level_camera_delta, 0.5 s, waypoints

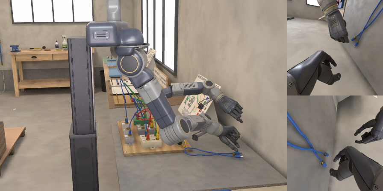R 442 619 1413, 66 71 -26, 44 -8 89, 14, tips 15 26 124, 15 67 126, 6 43 74, -10 40 66, -21 39 59. L 490 529 1558, 71 70 0, -8 8 99, 14, tips 15 -26 124, 15 -67 125, 6 -43 74, -10 -40 66, -22 -39 59. Base. Camera 1524, 0 25 97, 100 1 0

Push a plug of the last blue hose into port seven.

R501529498500498500500t500500500i500500500m500500500r500500500l500500500 L500500500500500500499t500500500i500500500m500500500r500500499l500500500 B500500500
